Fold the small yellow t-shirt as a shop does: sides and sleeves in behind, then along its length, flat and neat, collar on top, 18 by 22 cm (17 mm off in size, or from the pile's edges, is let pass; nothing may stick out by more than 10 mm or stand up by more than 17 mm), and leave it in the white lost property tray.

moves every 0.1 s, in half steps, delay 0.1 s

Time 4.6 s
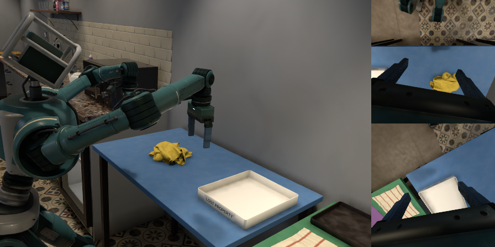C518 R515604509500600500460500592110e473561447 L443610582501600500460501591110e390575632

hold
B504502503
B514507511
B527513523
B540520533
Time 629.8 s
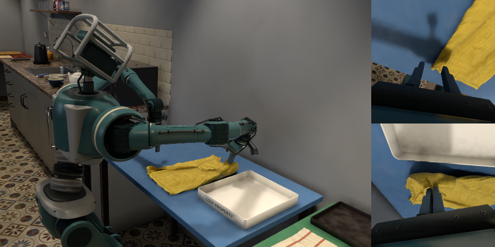C518 R557658588479592532440514421003e529595507 L469653603500600501574500433040e418566648

R491484517497500497500
R488480520497500497500
R486480525496502496500
R484478529497502494500
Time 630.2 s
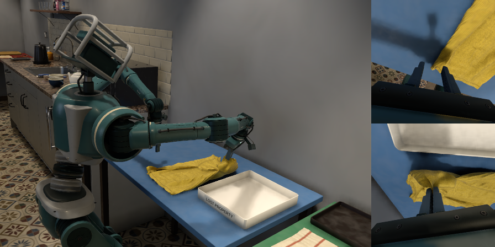C518 R555655592481593531440514421003e529592510 L469653603500600500574500433040e418567648

R481480532497502494500
R478484535497502494500
R475492538496502496500
R474498542496502496500
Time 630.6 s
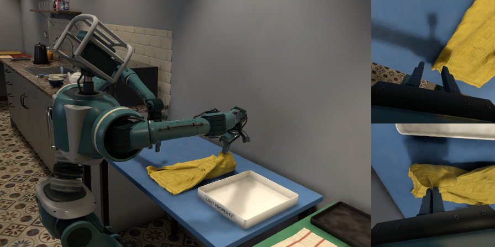C518 R551651599485594529439515422003e527589514 L469653603500600501574500433040e418567648

R471502545497502494500
R467506549496502493500e482490545
R467508549496502493500e480488548
R468510548497502494500
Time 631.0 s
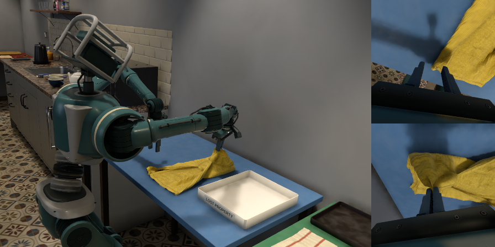C518 R544652608490596526439515422003e525588523 L469653603500600501574500433040e418566648

R471512545499502493500
R473516543499502493500
R474526542499502493500
R473534541497502494500
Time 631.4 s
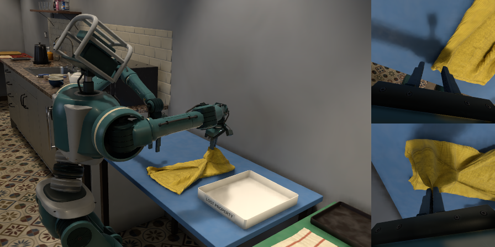C518 R538654618495597525439517423003e520588532 L469653603500600501574500433040e418566648

R474540536497502494500
R477538534497500494500
R480538528499500496500
R481536524500500497500
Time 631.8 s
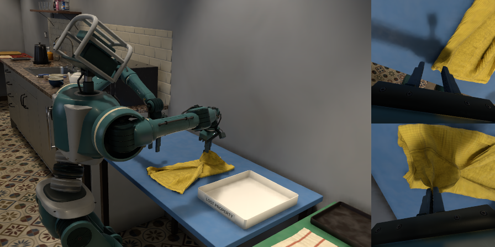C518 R533662625499597523439518423003e515593540 L469653603500600501574500433040e418566648

R484536521500498497500
R484534521
R484530518499498499500
R486524514500498497500
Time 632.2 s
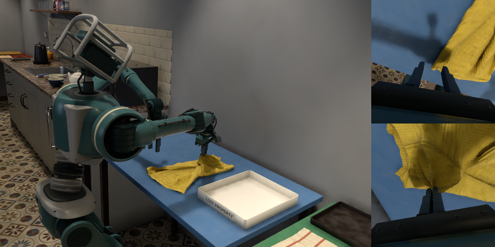C518 R530670630500597523440518422003e511598546 L469653603500600501574500433040e418566648

R489518511e489506511
R490514510500498497500e489504511
R493512507e490502510
R494508506501500499500
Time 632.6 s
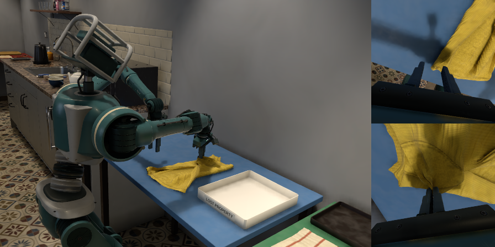C518 R527673632501597523442519421003e508600549 L469653603500600501574500433040e418566648

R497504503
hold
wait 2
R501498499
R503492497
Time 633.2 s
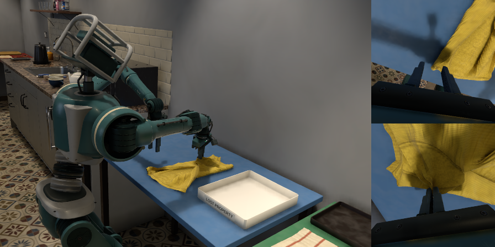C518 R527674632502597523442520421003e508600549 L469653603500600500574500433040e418566648

R506484492
R507478487500498503500
R513472482
R513470479
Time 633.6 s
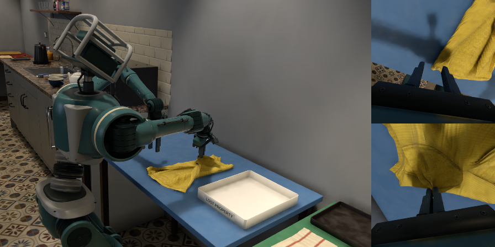C518 R528671631501597523442520421003e510598547 L469653603500600500574500433040e418566648

R517466475500498500500
R520462472500498503500
R522458468501498504500
R525456465501498504500
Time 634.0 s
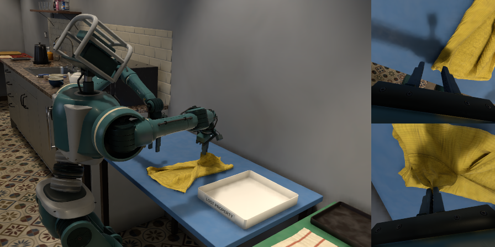C518 R531664626500597523443519420003e515594542 L469653603500600500574500433040e418566648

R526458461499498504500
R527458459500498506500e520472463
R529466455500496506500
R533472451501498504500
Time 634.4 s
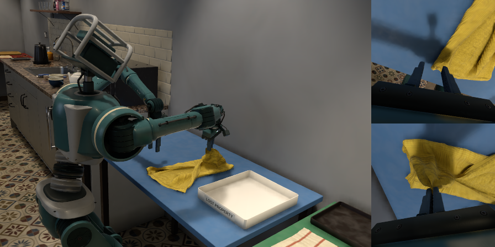C518 R537655618496597524444517419003e520588533 L469653603500600500574500433040e418566648

R535482450501498507500
R535486450501498507500
R532492450503498506500
R533494448503498506500
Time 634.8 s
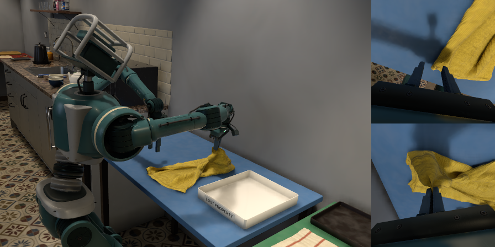C518 R544651608491597525444516418003e524587524 L469653603500600500574500433040e418566648

R532500452503498506500e513502462
R529508458501498507500e507502468
R525512465503498506500
R522516468501498504500
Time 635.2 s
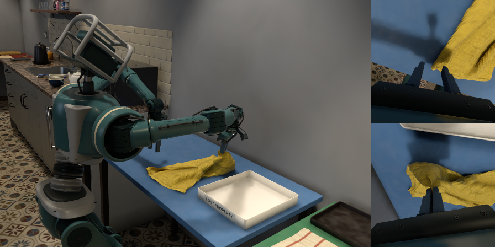C518 R550651598487596526445515418003e527587515 L469653603500600500574500433040e418566648

R520518472501498504500
R516518476
R510512485500500503500
R506506492501500501500
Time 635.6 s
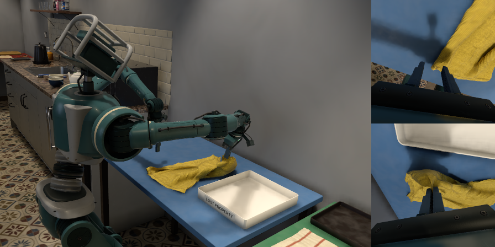C518 R554654592483595527446514417003e528590511 L469653603500600500574500433040e418566648

R501502499
R500500503500500500500
R493494510499500499500
R489490514499500496500
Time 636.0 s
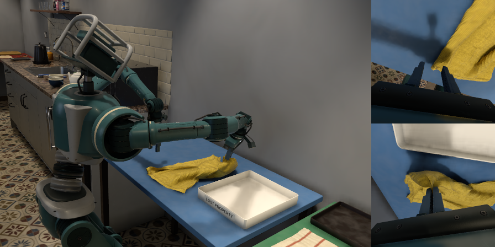C518 R555655591483595528446514417003e528591510 L469653603500600501574500433040e418566648

R486490520499498496500
R486490522499498496500
R483490525499500496500
R480492528500500494500
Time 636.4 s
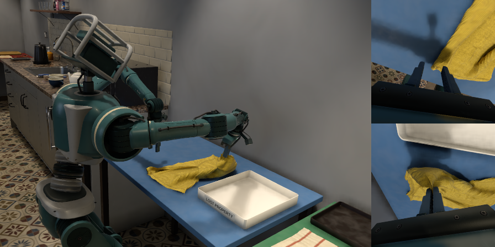C518 R552653595485595527447515417003e528590513 L469653603500600501574500433040e418566648

R476496532497498494500
R475500535497498494500e490490532
R473506538497498494500e488492537
R474510536499500496500e488494537
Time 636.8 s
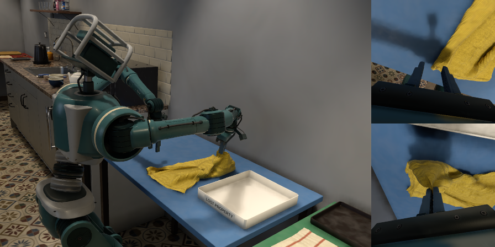C518 R547652601489596525448516416003e526588518 L469653603500600501574500433040e418566648

R474514539499500496500e487502538
R474516539497498494500
R473520538497498494500
R473524535499500493500
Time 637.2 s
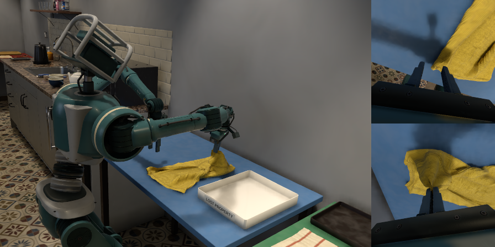C518 R542655609492597523450516415003e523588526 L469653603500600501574500433040e418566648

R476530532499500493500
R478532529497498494500
R481534527497498494500
R481536524499498493500
